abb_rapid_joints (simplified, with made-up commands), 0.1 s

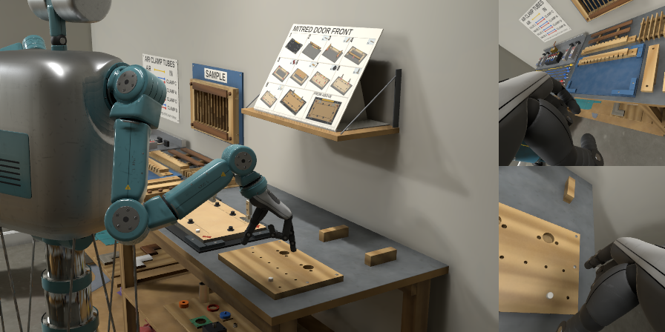R joints -26 7 59 135 23 -94 19, 151 -517 98, -8 14 -99, 51 -84 -17, 71, tips 15 -12 123, 15 106 124, 6 43 74. L joints 23 80 -3 136 62 -93 62, 382 382 316, 0 0 -100, -94 -35 0, 21, tips 16 -22 106, 17 -72 108, 7 -44 74. Torso joints 422. Base. Camera -1090 -1182 656, 84 49 -25, 50 -87 0
T_ROB_R: MoveAbsJ [-25.9,6.6,59.3,135.1,23.1,-94.3,18.8], v10, fine, tool0;
T_ROB_R: g_MoveTo 71.2;
T_ROB_R: Set_thumb [14.9,-11.7,123.1];
T_ROB_R: Set_index [15.2,105.6,123.7];
T_ROB_R: Set_middle [6.3,43.4,74.1];
T_ROB_L: MoveAbsJ [23.2,80.5,-2.5,135.7,62.3,-93.1,62.0], v10, fine, tool0;
T_ROB_L: g_MoveTo 20.7;
T_ROB_L: Set_thumb [16.4,-22.2,106.2];
T_ROB_L: Set_index [16.6,-71.9,107.6];
T_ROB_L: Set_middle [6.6,-43.7,74.0];
Set_torso [421.8];
Set_base [0.0,0.0,0.0];

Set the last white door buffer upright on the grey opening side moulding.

T_ROB_R: MoveAbsJ [-27.1,6.1,58.4,134.9,22.8,-92.0,19.5], v50, fine, tool0;
T_ROB_R: g_MoveTo 52.1;
T_ROB_R: Set_thumb [14.9,2.4,123.8];
T_ROB_R: Set_index [15.2,89.9,123.9];
T_ROB_R: Set_middle [6.3,43.4,74.0];
T_ROB_L: MoveAbsJ [23.4,80.5,-2.5,135.7,62.5,-93.2,62.0], v10, fine, tool0;
T_ROB_L: g_MoveTo 20.8;
T_ROB_L: Set_thumb [16.4,-22.1,106.2];
T_ROB_L: Set_index [16.5,-72.0,107.5];
T_ROB_L: Set_middle [6.6,-43.7,74.1];
Set_torso [420.9];
